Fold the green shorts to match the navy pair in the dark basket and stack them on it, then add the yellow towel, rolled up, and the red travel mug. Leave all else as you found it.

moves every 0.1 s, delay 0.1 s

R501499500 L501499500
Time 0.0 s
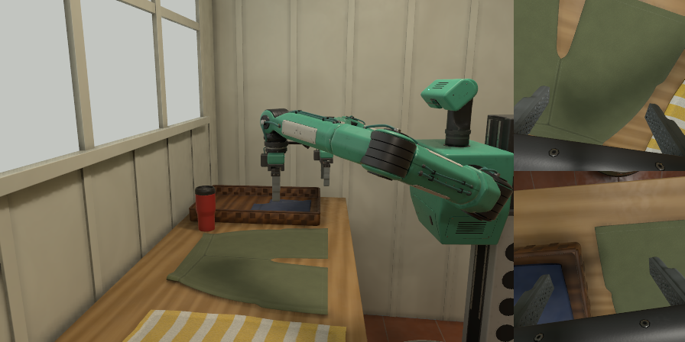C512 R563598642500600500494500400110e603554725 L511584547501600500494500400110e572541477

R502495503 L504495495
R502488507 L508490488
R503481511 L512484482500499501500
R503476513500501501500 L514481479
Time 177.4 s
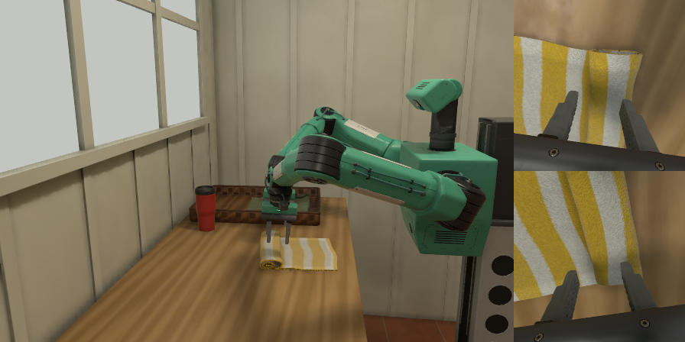C512 R515629608498600500401498512048e568543678 L512629567499600500401499512048e533545481

R489500501500500491500 L490501500499500491500e495508509
R489500501499500491500 L490500501499500492500e494511509
R489501501499500492500 L490501501499500492500e494512510
R489502501499500492500 L489501501499500492500
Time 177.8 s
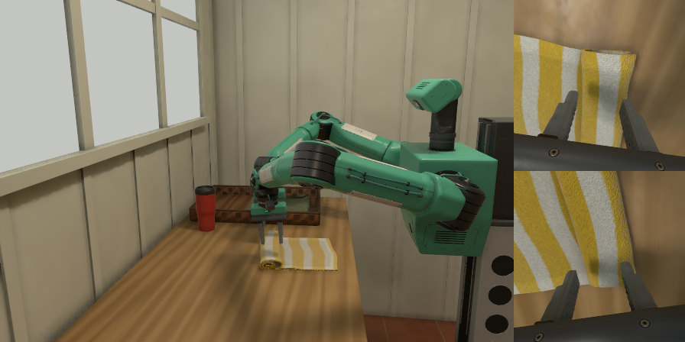C512 R510630609512599498401512512048e564547674 L507630568512599498401512512048e531549484

R488501501499500492500 L489501501499500492500
R488501501499500492500 L490501501500500493500
R490501501500500493500 L492502501500500494500
R495501500 L495501500500500496500
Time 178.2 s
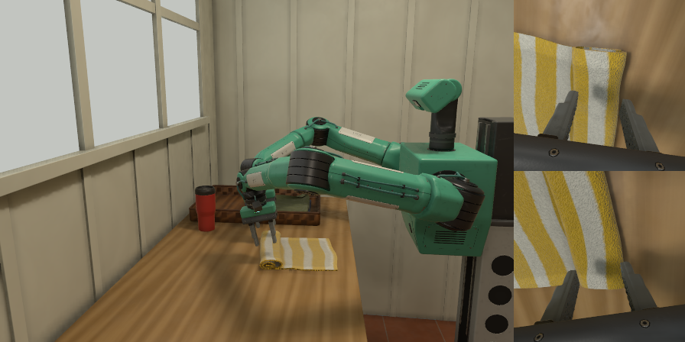C512 R504631610524597497404524511048e559552669 L503631568523597497404524512048e529554488

hold
hold
hold
R500504500499500499500 L500503500499499499500
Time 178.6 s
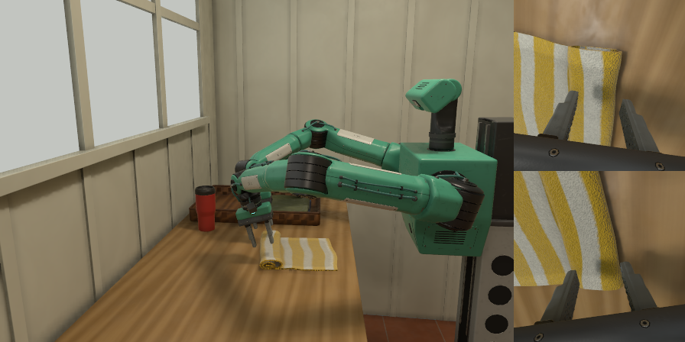C512 R503631610525597497404526511048e559553669 L502631568526597497404526512048e529554489

R500508500499500497500 L500508500499499498500
R500512500500500496500 L501511500499500497500
R500512500500500496500 L502512500500500496500
R501514499499500496500e493512491 L502513500500500496500
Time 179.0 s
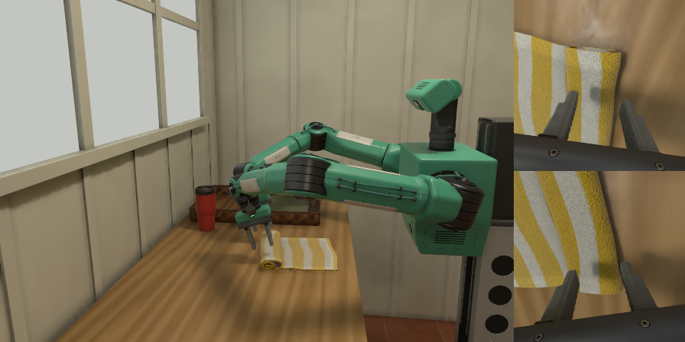C512 R503634610529596496405529511048e558555668 L501634568529596496405529511048e528557490

R501514500499500496500 L502514500500500496500
R501514500 L502514500
R502514500 L502513499e498507505
R503512500 L502511499
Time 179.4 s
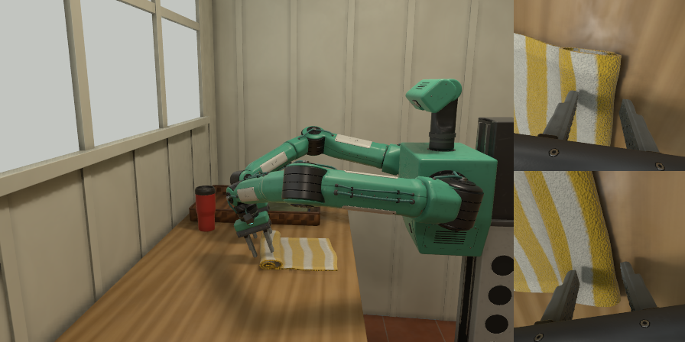C512 R503640610534594495407534511048e556560665 L502640568534594496407534511048e527562491

R503508500 L502508500
R502505500 L502505500
hold
hold
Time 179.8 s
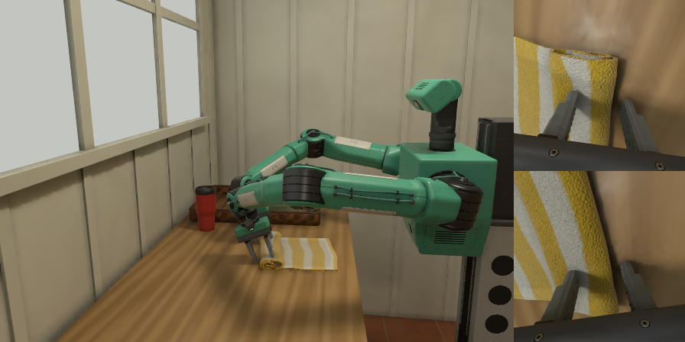C512 R503645610534594496407534511048e555562666 L502644568534594496407534511048e527563492

hold
R501499500500500500495 L501499500500500500495
hold
R501499500500500500495 L501499500500500500495
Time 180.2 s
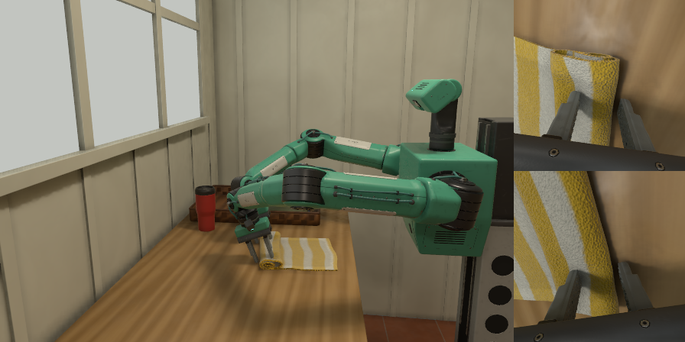C512 R503645610534594496407534511043e555562666 L503644568534594496407534511043e527563492

hold
R500499500500500500495 L500500500500500501495
hold
R501500500500500500495 L501499500500500500495
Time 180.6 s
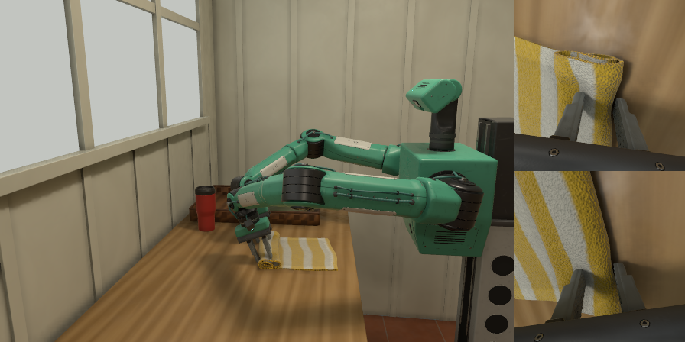C512 R503644609534594495407534511033e555562665 L502644568533594496406534511034e527563492

hold
R501500500500500501495 L501500500500500500495
hold
R501499500500500500495 L501500500500500500495
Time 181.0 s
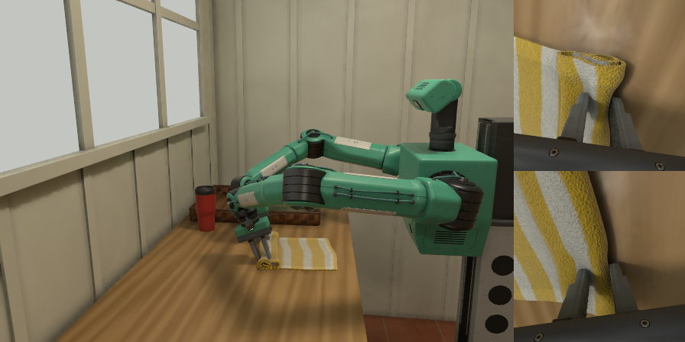C512 R503645609534594495407534511024e555562665 L502644568534594496407534511025e527563492

hold
R501500500500500500495 L501501500500500500495
hold
R501500500501500500495 L501501500500500501495
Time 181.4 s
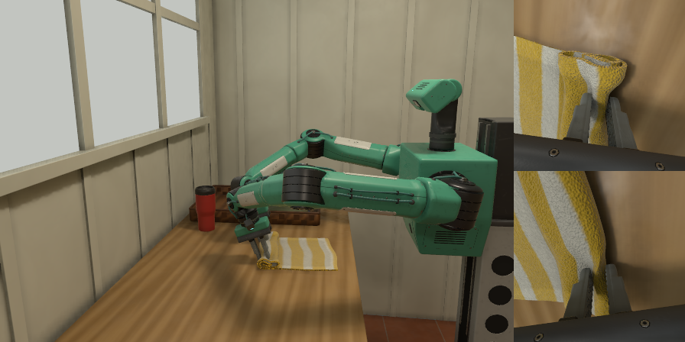C512 R503644609534594495407534511016e555562665 L502644568534594496407534510018e527563492

hold
R501500500500500500496 L501501499500500500495
hold
hold
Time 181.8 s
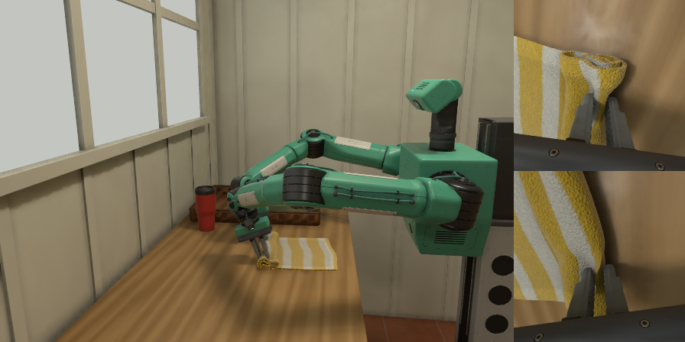C512 R503644609534594496407534511012e555562665 L503644568534594496407534510014e527563492

hold
R501501500500500500497 L500501499500500501496
R501501500500500501497 L500501500500500501505
R501500500500500501497
hold
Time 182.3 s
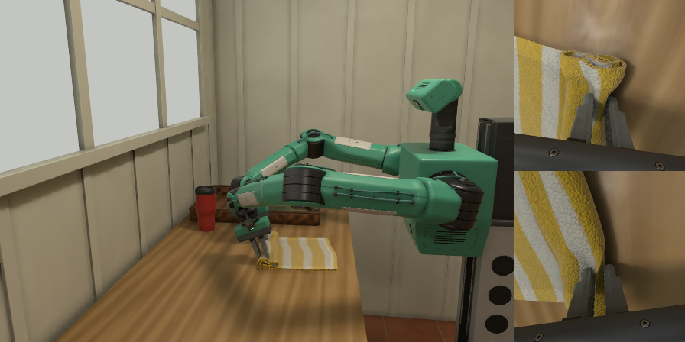C512 R504644609534594495406534511012e555562666 L502644568534594496406534510014e527563492

R501501500500500500497
hold
hold
R501500500
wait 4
R496499501501500501500 L496501500500500501500
R492498501 L491500500500500502500
R489498502501500502497 L488500500500501503500
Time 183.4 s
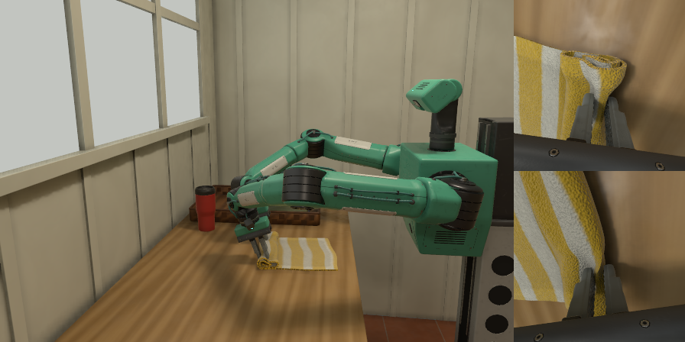C512 R502644610533594496406533511011e555562664 L501644568533594496406533510013e527563493

R488498502501500503500 L486500501501501503500
R486498502501500503500 L484500501501500503500
R485499502501500503497 L483501501500500503500e499502510
R484500502500500503500 L482501501500500504500e499500511
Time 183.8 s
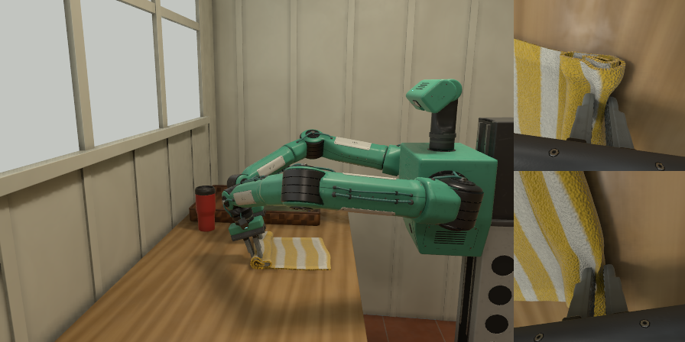C512 R497643610531595497405531511011e554562663 L496644569530595497405531511013e527564494

R484500502500500504500 L481500501500500504500
R484499502501500504500 L481500501500500504500
R483499502501500504500 L480501501500500504500
R483500502500500503500 L480501501501500504500
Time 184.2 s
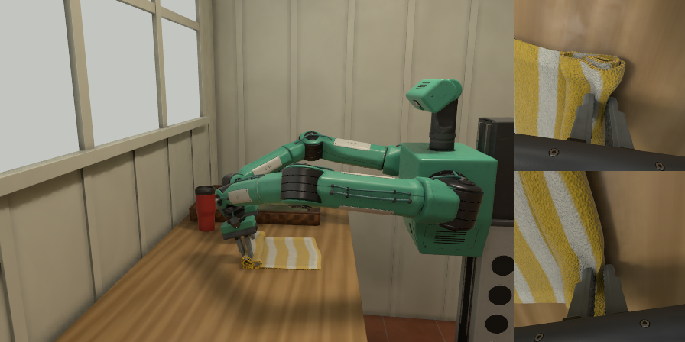C512 R489643611526597498404526511011e552564658 L487643570526597497404526511013e526564499

R483500502500500503500 L481501501501500503500
R484500502501500503500 L482501501500500503500
R485499502501500504500 L482501501500500504500
R486499502 L483500501500500504500e499503514
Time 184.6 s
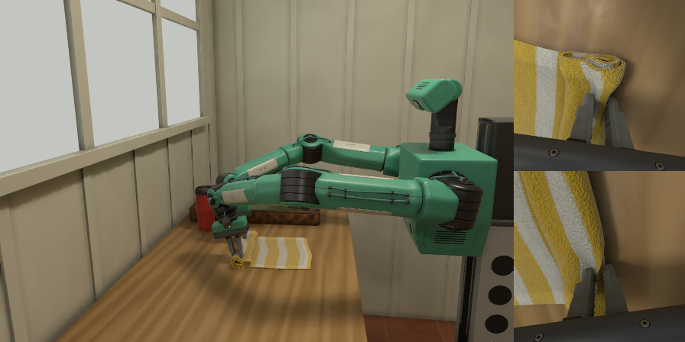C512 R483644612522597498403523512011e551566655 L480644571523597498403523511013e526566502

R487499501500500503500 L485500501500500503500
R488500501500500503500 L486501501500500503500
R490500501 L489501501500500503505
R495500500 L494501501
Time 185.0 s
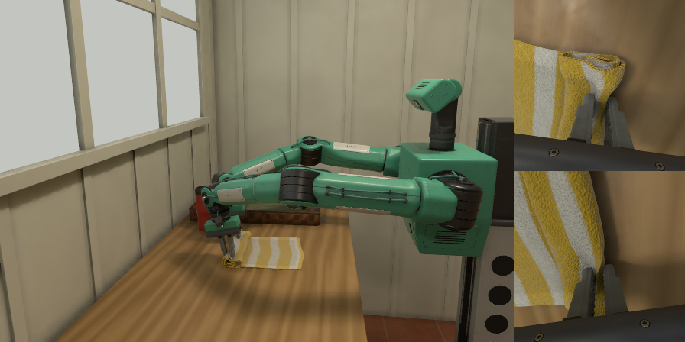C512 R477643613519598498402519512011e550567652 L473644571519598498402519511013e526567506

R499500500501500501500 L498501500
hold
R501499500500500501500
hold
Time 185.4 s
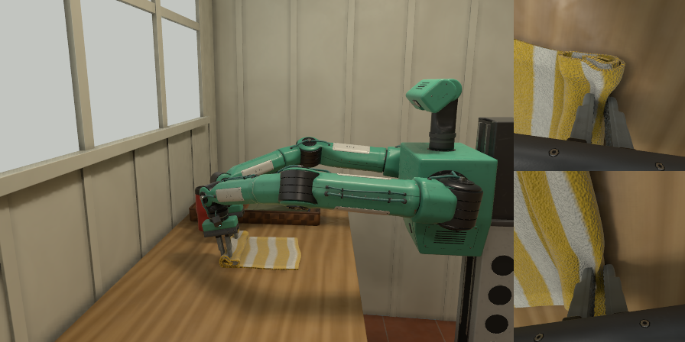C512 R475643613518598499402518512011e549568650 L472644572518598498402518511013e526567507

hold
hold
R502498500500500503500 L501499499500500503500
R503496500500500505500 L503497499501500505500
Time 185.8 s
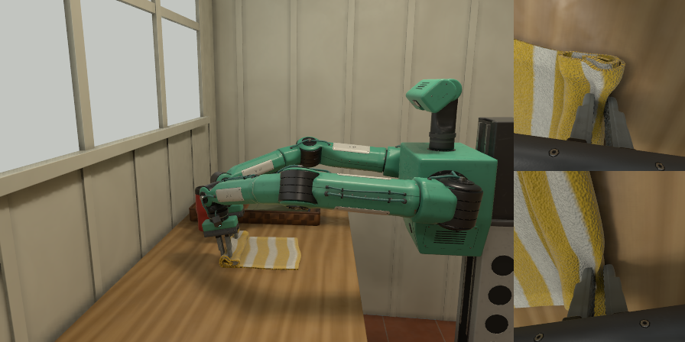C512 R475643613517598498402517512011e550567651 L472644572517598498402518511013e526567507

R504494500501500507500 L504495499501500507500
R505493499501500507500e505485509 L505494499501500508500
R505493499501500508500e505486510 L505494499501500508500
R506493500500500508500e506488513 L506494499501500508500
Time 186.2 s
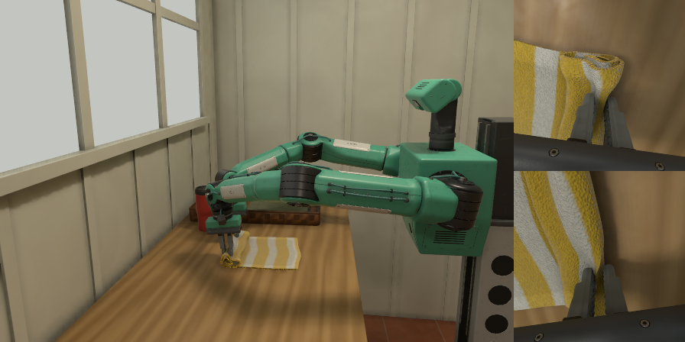C512 R477641613508600500401508512011e552561657 L473642572507600499401507511012e526562500

R506495500500500509500 L506494499501500508500
R507495499501500509500 L507495499501500509500
R508495499501500510500 L509495499501500509500e504487490
R509495499501500510500 L510496498501500509500e504486491
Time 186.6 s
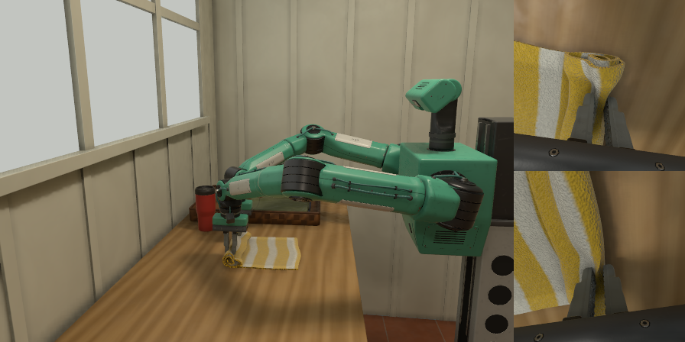C512 R479640612495600501401495512011e556555663 L475640571495600501401494511012e528556495

R510496499501500510500 L510496499501500510500
R510497499501500510500 L510497499501500511500
R509497499501500510500 L511498499501501510500
R510498500501500511500 L511498498501501510500
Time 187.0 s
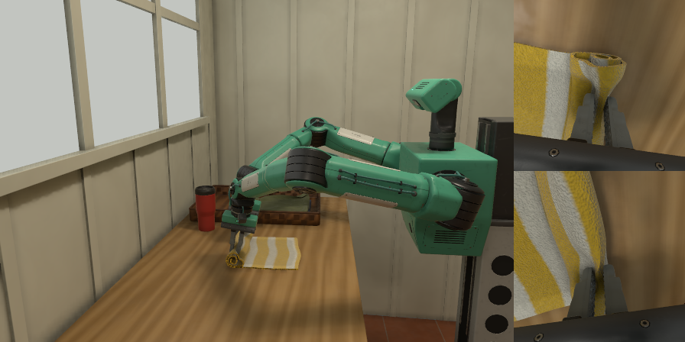C512 R482638612482598502402482512011e559550667 L478639571482598502402481511012e529552491

R510498499501500511500 L511499498501500511505
R511500499501500511500e506497509 L512499499501500511500
R511499499501500511500e505504512 L512499499501500510500e504489500
R510500500501500510500 L511500499501500510500e503492500
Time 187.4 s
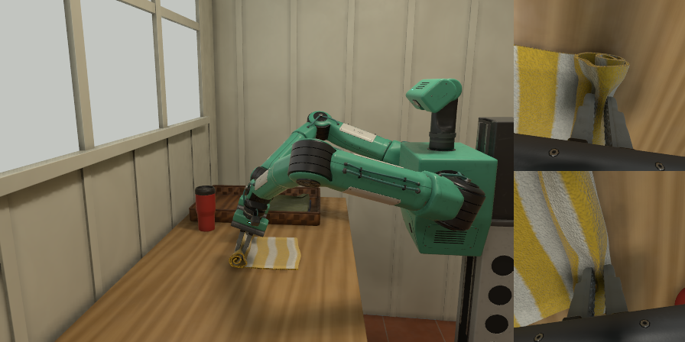C512 R487638611465593504407464511011e563545672 L483639570465593505407464511012e532545488

R510500499501500510500 L511500499501500510500e500501496
R510500499501500510500e502504507 L510501498501500510500e498509492
R509500500501500510500e502510510 L509501498501500510500e498508495
R508501500501500509500e501511509 L509501499501500509500
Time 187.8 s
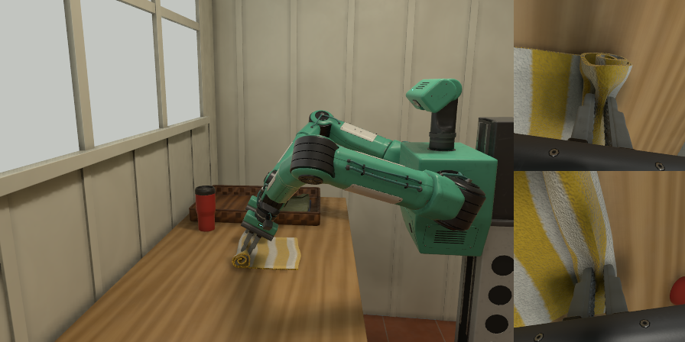C512 R490638611453588505413452510011e565545674 L487639570453588506413453511012e532546486

R508501500501500509500e500508505 L509501499500499509500
R508502500501500508500 L508501498500499509500
R507502500501501508500 L508502498500500508500
R507502499501501508500 L507503499501500507500
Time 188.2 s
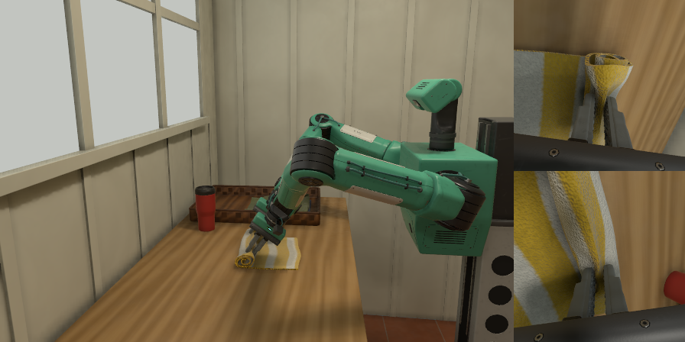C512 R493639611442581506419442509011e565548677 L490639569441581507420441509012e532546486

R506503499501500507500 L506503499501500506500
R505503500501500506500 L506503499501500506500
R504501500
hold
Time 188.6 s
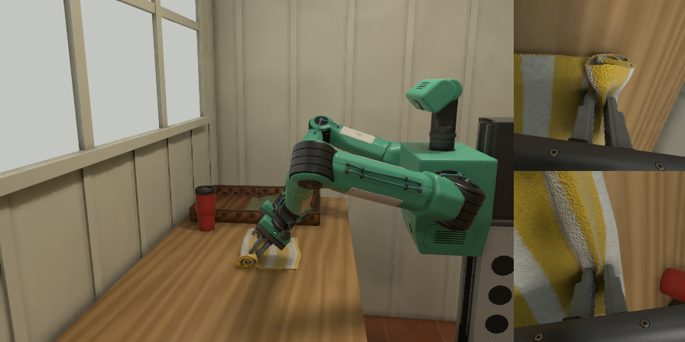C512 R496641610433574508426433509011e565551678 L492641569433574508426433508012e531548486

hold
hold
R498497501500500500539 L499498499499500500538
R497496501 L497496500
R498496500 L498496500500500500500
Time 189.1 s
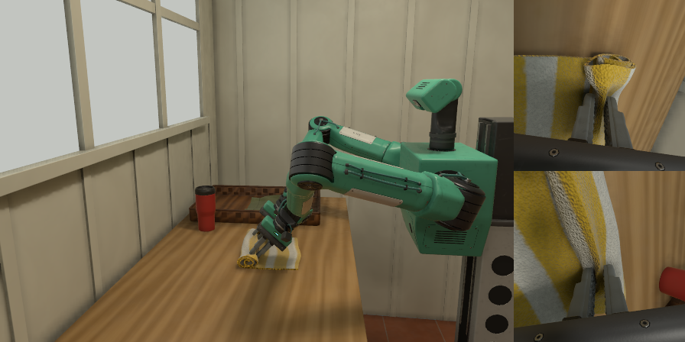C512 R495640610433574508426433509016e565551678 L492641569433574508427433509020e531548486

R501498499 L501497500
R509498499500500498500 L509498499500500498500
R517497499500500496500e503493501 L516497498499500496500
R521496498499500494500e504491501 L520496498499500494500
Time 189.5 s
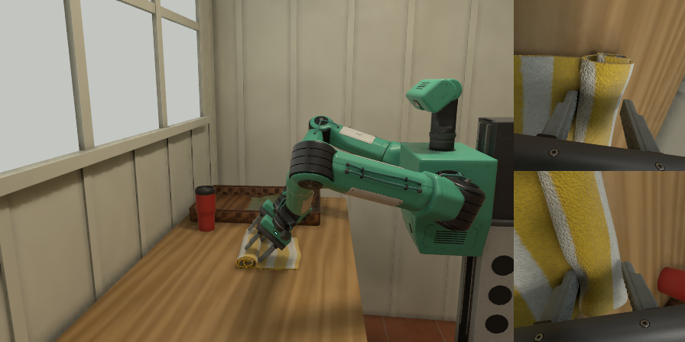C512 R497639610435576508425435509050e566549679 L494640569435575508425434509050e532547486

R520497498499500494500 L520496498499500494500
R516496499500500493500 L516496498499500493500e503493500
R511496499500500493500 L512496499499500493500
R506494499499500492500 L506494500499500492500
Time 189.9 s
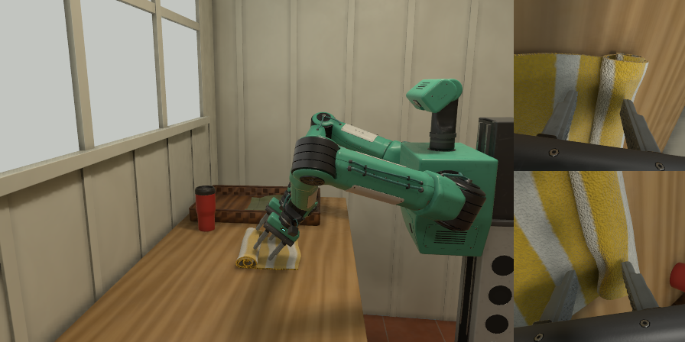C512 R504638610442581507419442509050e568545679 L501638568442581506419442510050e533544485

R503492499499500491500 L502492500499499491500
R500489500499500490500 L500489500500499491500
R500488500499500490500 L500487500500500490500
R499487500499500490500 L499486500499500490500
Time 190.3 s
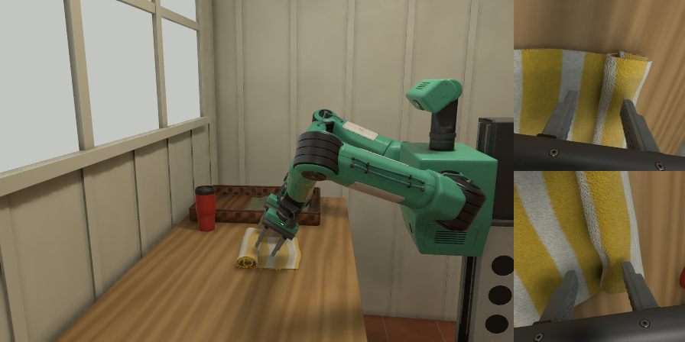C512 R505635610454588505412453511050e569542679 L502635568453588505412453510050e535541483

R499487500499500490500e500494496 L498486500499500490500
R499488500499500490500 L498488500499500490500
R498489499499499489500 L498489500499500490500
R498492500499499489500 L498492500499500489500
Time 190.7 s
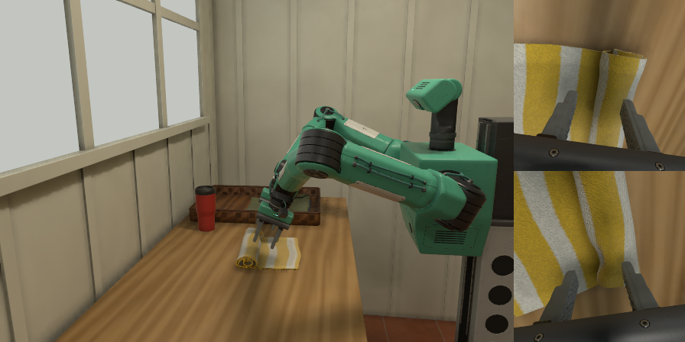C512 R504630610467594504406467511050e569540678 L501630568467594504406467511050e535541482

R497495500499500489500 L497495501499500489500
R497498500499500490500 L496498500499500490500e496507506
R496499500499500490500 L496499501499500490500
R495499501499500490500 L495499501499500490500
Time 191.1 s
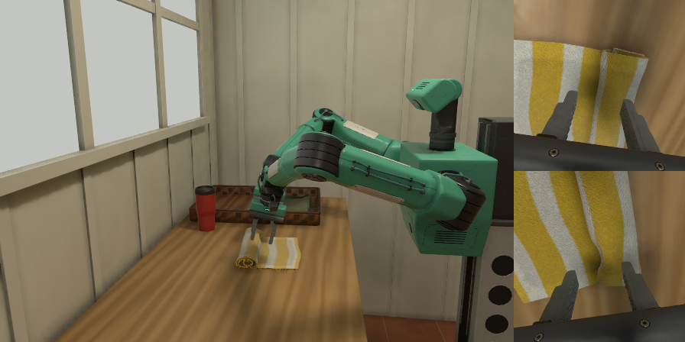C512 R502628610483598502402483511050e567543677 L499628568483598502402483511050e534543483

R494500501499500490500 L494499501499500490500
R492500501499500490500 L492500500499500490500
R492500501499500490500 L492500500499500490500
R491500501499500490500 L491500501499500491500
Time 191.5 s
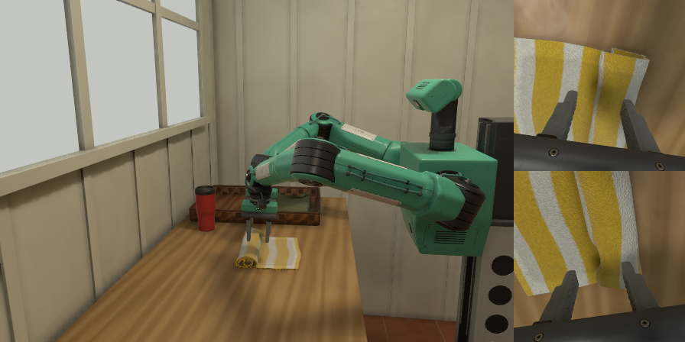C512 R499628610498600500401498511050e563548673 L496629569498600500401498512050e531548486

R491500500500500491500 L491500501499500491500
R491501501500500491500 L491501501499500491500
R491501501499500492500 L491501500499500492500
R490502501499500492500 L490501501499500492500e495510517
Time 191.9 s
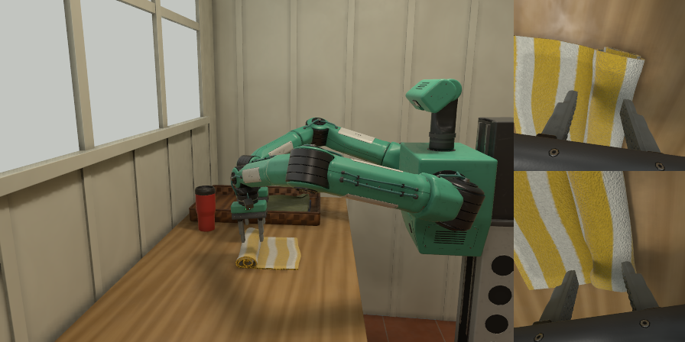C512 R495629611510599499401510511050e560551669 L492629569511599499401511512050e530552489

R490501501500500492500 L490501501499500492500
R491502501500500492500 L491502501499500493500
R492501501499500493500 L492502500499500494500
R496501500 L495501500499500496500
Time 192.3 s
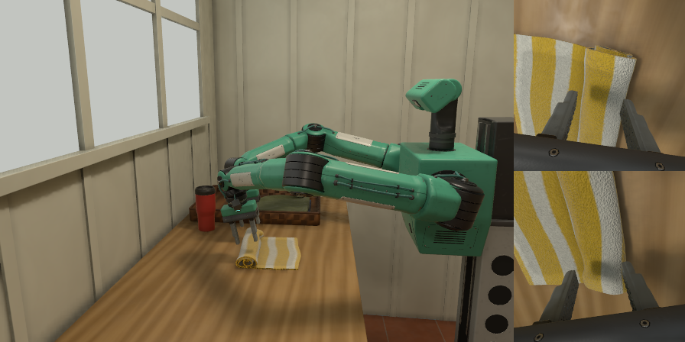C512 R490630611524597497404524511050e554558661 L487630570523597497403524511050e528557497

R499499500500500499500
hold
R502499500 L502498500
hold
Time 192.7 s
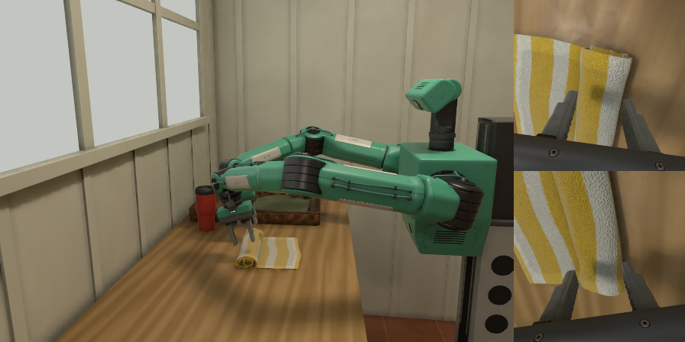C512 R489630611526597497404526511050e554558660 L486630570526597496404526511050e527558498

hold
R500503500500500498500 L499503500500500498500
R499508500499500495500 L498508501500500496500
R497512500499500494500 L497512501500500494500
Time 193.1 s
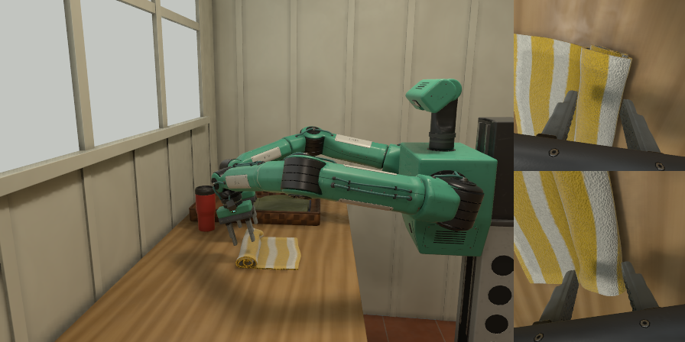C512 R489631611528596497405528511050e553561658 L486631570528596496405528511050e527560500

R497513500500501493500 L496513501500500493500
R499514500500501493500 L497513500500500492500
R501514500499500493500 L499513500500500493500
R501514500 L501514500499500496500
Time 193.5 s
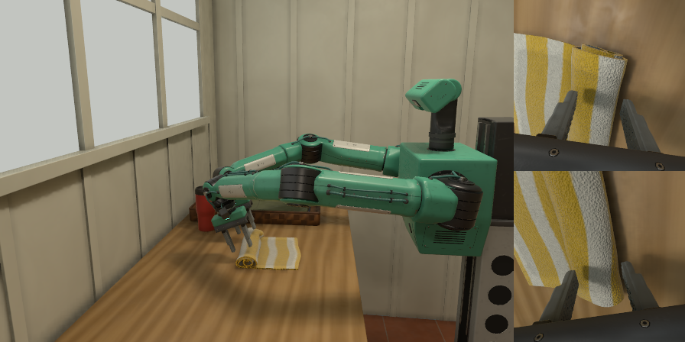C512 R488637611538593495408538511050e550568652 L484637570538592496408538511050e526567505

R502514500500500498500 L502514500e499510510
R502511500 L503512500500500500500
R503509500 L502509500
R502505500 L502505499
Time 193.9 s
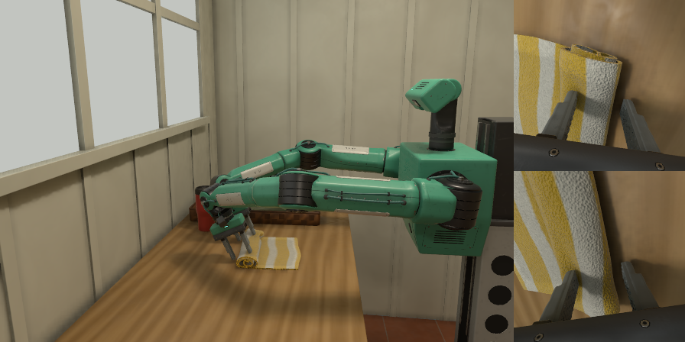C512 R488643611541591495409541511050e549572651 L485643570540591496409541511050e525570507

hold
R501500500 L501500500
L501500500
R501499500500500501495 L501500500500500500495
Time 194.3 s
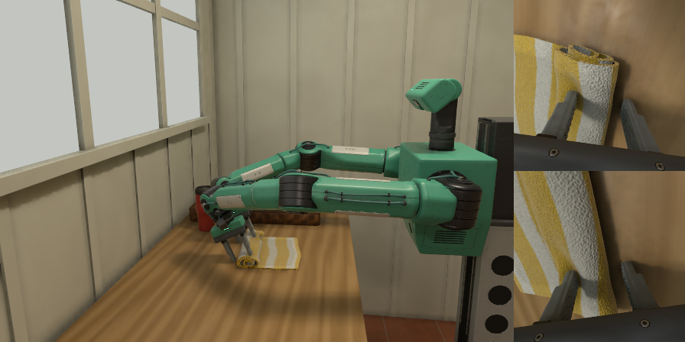C512 R488644611541591495409541511050e549572651 L485644570541591496409541511050e525571507

hold
R502499500500500500495
L502500499500500501495
R501500500500500500495
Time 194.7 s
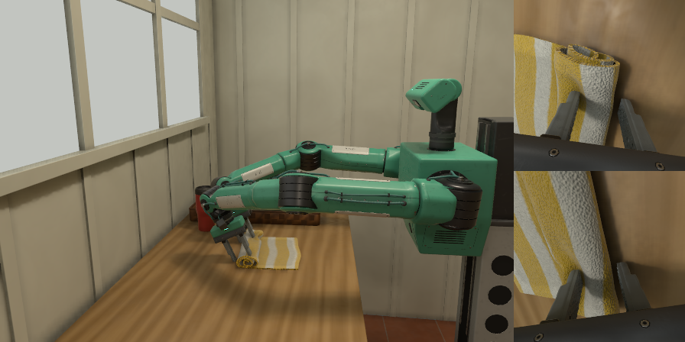C512 R488644611540591495409541511040e549572651 L485644570541591496409541511045e525571507

L501499499500500500495
R501499500500500500495
L501500500500500500495
R501500500500500501495
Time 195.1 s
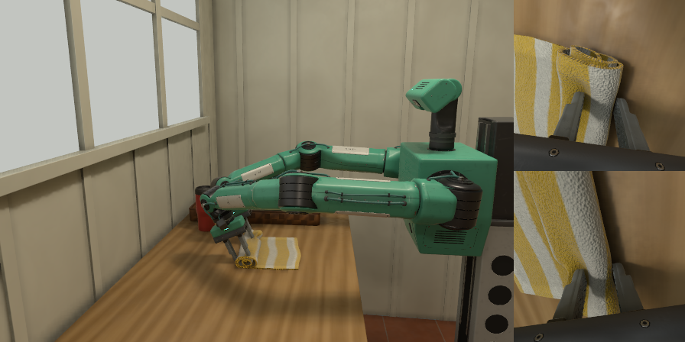C512 R488644611541591495410541511031e549572651 L485644570541591496409541511030e525571506

L501500500500500500495
R501499500500500500495
L501500500500500501495
R501500500500500500495
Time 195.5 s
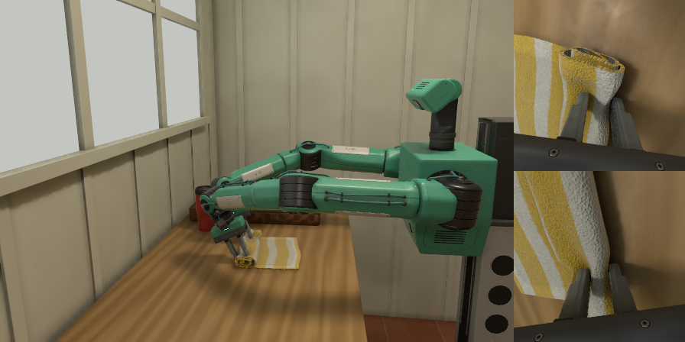C512 R488644611540591495409541511022e549572651 L485644570541591496409541511026e525571507

L501499500500500500495
R501500501500500501495
L502500500500500500495
hold
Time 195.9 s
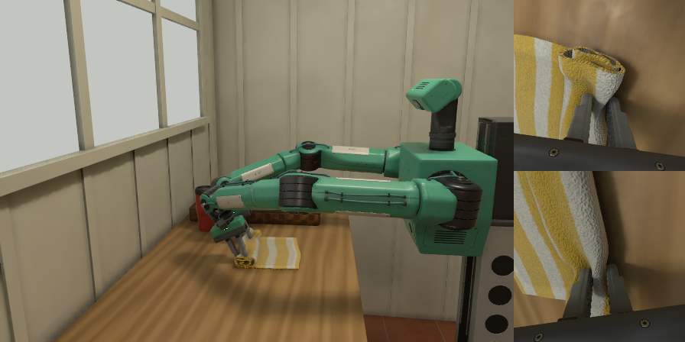C512 R488644611540591495409541511017e549572651 L485644570541591496409541511014e525571507

L501500499500500500496
R501500501501500500495
L501501499500500500497
hold
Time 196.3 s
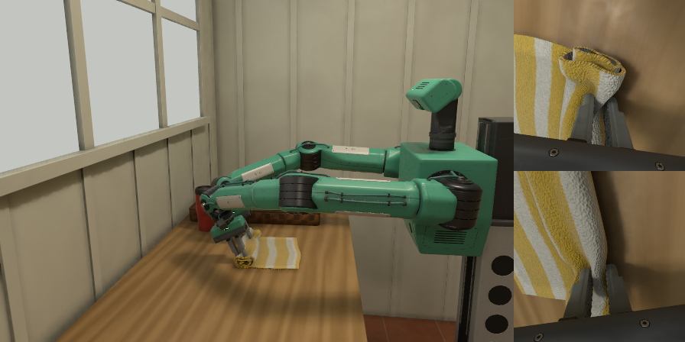C512 R488644611540591495409541511016e549572651 L485644570541591496409541510012e525571507

L501500499500500501497
R501500500500500500495 L502500500499501501505
hold
R501501501 L501500499500500500500
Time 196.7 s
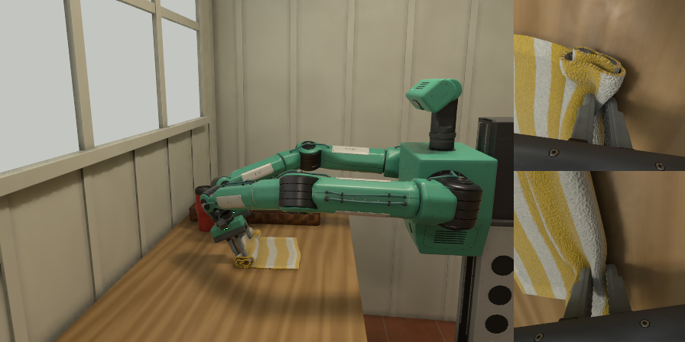C512 R488644611541591495409541511016e549572651 L485644570540591495409540511011e525570507

L501500499
L501501499500500500505
hold
hold
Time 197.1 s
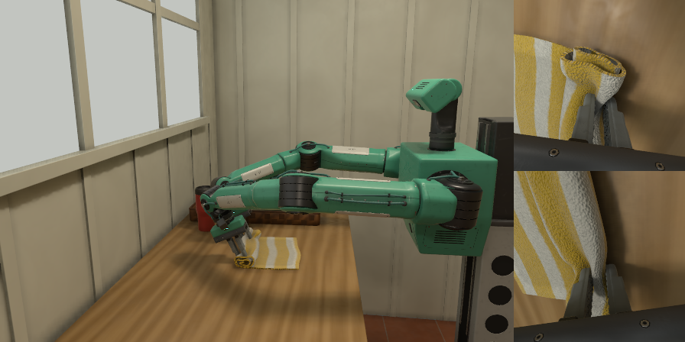C512 R488644611541591495409541511016e549572651 L485644570540591496409541510011e525571506

hold
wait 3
R501499501501500503500 L502499499500500503500
R501498501501500506500 L502497499500500505500
R502496501501500508500e503488510 L502496499501500507500
